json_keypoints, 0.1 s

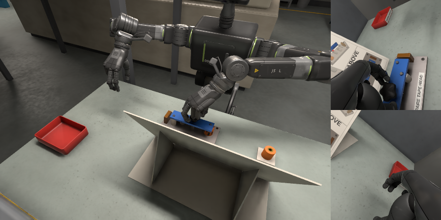R 519 -287 994, 0 0 -100, 100 1 0, 62, tips 15 8 124, 24 85 126, 6 85 125, -10 40 66, -21 39 60. L 508 33 938, 0 1 -100, -68 73 1, 44, tips 15 -17 124, 24 -76 125, 6 -76 125, -10 -41 65, -22 -40 59. Base. Camera 1004 149 1426, -66 -32 -68, -44 90 1
{"right": {"points": [519.6, -287.6, 1113.6, 478.4, -287.7, 993.7, 560.3, -287.0, 993.5], "thumb": [15.0, 8.3, 124.4], "index": [23.6, 85.3, 125.6], "middle": [6.4, 85.2, 125.3], "ring": [-9.9, 40.3, 66.2], "little": [-21.4, 39.1, 59.9]}, "left": {"points": [507.8, 32.2, 1057.8, 486.0, 56.9, 938.1, 529.3, 10.1, 937.6], "thumb": [15.2, -17.2, 124.3], "index": [23.6, -75.9, 125.3], "middle": [6.0, -76.0, 124.9], "ring": [-9.9, -41.0, 65.5], "little": [-21.7, -39.7, 58.8]}, "base": [0.0, 0.0, 0.000]}

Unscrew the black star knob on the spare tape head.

{"right": {"points": [519.6, -287.5, 1113.6, 478.3, -287.7, 993.7, 560.4, -287.0, 993.5], "thumb": [15.2, 8.0, 124.4], "index": [23.6, 85.5, 125.6], "middle": [6.3, 84.9, 125.4], "little": [-21.1, 39.1, 60.0]}, "left": {"points": [508.3, 32.3, 1058.2, 496.6, 62.4, 938.3, 519.7, 2.5, 938.2], "thumb": [15.3, -17.3, 124.3], "index": [23.6, -76.0, 125.3], "middle": [6.0, -76.4, 124.8], "ring": [-9.9, -40.1, 65.8], "little": [-20.7, -38.7, 59.7]}, "base": [0.1, 0.0, 0.000]}
